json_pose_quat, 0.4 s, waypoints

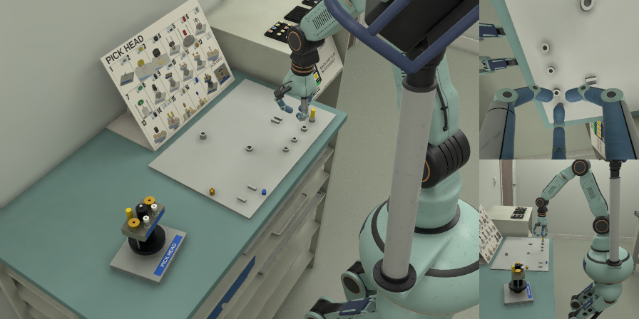R 387 -65 88, 0 1 -100, 85 -53 0, 22, tips 0 -19 133, 16 9 132, -16 9 133. Base. Camera -285 889 1041, 49 -52 -70, -72 -69 1
{"arm": {"position": [0.387, -0.065, 0.088], "rotation": [0.003, -0.873, -0.487, -0.003], "gripper": 0.022, "thumb": [0.000, -0.019, 0.133], "index": [0.016, 0.009, 0.132], "middle": [-0.016, 0.009, 0.133]}, "base": [0.000, 0.000, 0.000]}

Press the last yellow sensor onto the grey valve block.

{"arm": {"position": [0.388, -0.150, 0.067], "rotation": [0.000, -0.893, -0.451, -0.001], "index": [0.016, 0.010, 0.132], "middle": [-0.017, 0.010, 0.133]}}
